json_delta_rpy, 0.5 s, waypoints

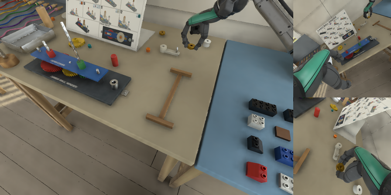R 710 -175 55, 0 0 -100, 61 79 0, 23, tips 15 27 125, 24 64 125, 7 65 125, -10 41 59, -22 41 53. L 421 443 304, -5 -8 -100, -90 44 0, 70, tips 15 -4 124, 24 -89 125, 6 -89 125, -10 -40 66, -22 -39 59. Base. Head 0 34. Camera 219 0 354, 61 0 -79, 0 -100 0

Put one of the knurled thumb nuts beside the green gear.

{"right": {"position": {"x": -49.4, "y": 103.0, "z": 21.6}, "rotation": {"roll": 0.3, "pitch": 0.3, "yaw": 12.0}, "grip": 0.09, "thumb": {"thumb_x": 0.5, "thumb_y": 6.7, "thumb_z": -1.8}, "index": {"index_x": -0.5, "index_y": -2.8, "index_z": -0.8}, "middle": {"middle_x": 0.0, "middle_y": -4.0, "middle_z": -1.0}, "ring": {"ring_x": 0.0, "ring_y": 1.0, "ring_z": -1.0}, "little": {"little_x": 0.3, "little_y": 0.0, "little_z": -0.2}}, "left": {"position": {"x": -0.1, "y": 0.2, "z": -0.1}, "thumb": {"thumb_x": 0.1, "thumb_y": -0.1, "thumb_z": 0.0}, "index": {"index_x": 0.0, "index_y": -0.2, "index_z": 0.0}, "middle": {"middle_x": 0.0, "middle_y": -0.3, "middle_z": 0.0}, "ring": {"ring_x": -0.1, "ring_y": -0.2, "ring_z": -0.3}, "little": {"little_x": 0.7, "little_y": -0.1, "little_z": -0.5}}, "base": {"forward": 0.1, "left": -0.1, "turn_left": 0.0}}
